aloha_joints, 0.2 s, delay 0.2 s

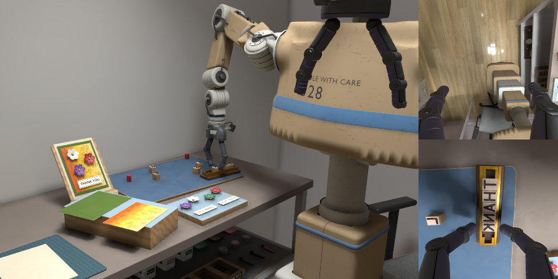R joints 45 123 -123 127 -16 -13 -9, -23 -522 54, 0 0 -100, 10 100 0, 37, tips 0 -27 146, 0 26 147. L joints 142 -3 -147 57 -84 72 -145, 440 213 436, 0 0 -100, 0 -100 0, 126, tips 0 75 146, 0 -74 147. Torso joints 549. Base. Camera 975 509 511, -66 -71 -25, -73 68 2
[2.478, -0.050, -2.557, 0.999, -1.464, 1.252, -2.527, 1.00, 0.000, 0.075, 0.146, 0.000, -0.074, 0.147, 0.790, 2.150, -2.141, 2.221, -0.276, -0.222, -0.152, 0.29, 0.000, -0.027, 0.146, 0.000, 0.026, 0.147, 0.549, 0.000, 0.000, 0.000]

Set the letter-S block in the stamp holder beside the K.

[2.478, -0.053, -2.559, 0.997, -1.463, 1.256, -2.528, 1.00, 0.000, 0.075, 0.146, 0.000, -0.074, 0.147, 0.730, 2.174, -1.992, 2.170, -0.348, -0.116, -0.251, 0.31, 0.000, -0.028, 0.146, 0.000, 0.028, 0.147, 0.549, 0.000, 0.000, 0.000]
